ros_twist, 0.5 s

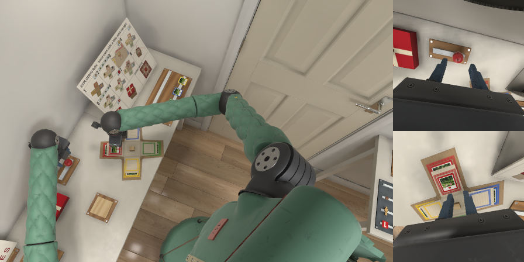R 666 -231 855, 0 0 -100, 49 -87 0, 24. L 808 -39 889, 0 0 -100, 14 -99 0, 52. Base. Camera 270 60 2076, 9 -39 -92, -87 -48 12

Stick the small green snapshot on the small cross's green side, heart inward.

right_twist: {linear: {x: -0.075, y: -0.245, z: 0.011}, angular: {x: -0.01, y: 0.00, z: -0.31}}
right_gripper: {position: 0.056}
left_twist: {linear: {x: -0.001, y: -0.001, z: 0.001}, angular: {x: 0.00, y: 0.00, z: 0.00}}
left_gripper: {position: 0.052}
cmd_vel: {linear: {x: 0.000, y: 0.000}, angular: {z: 0.000}}
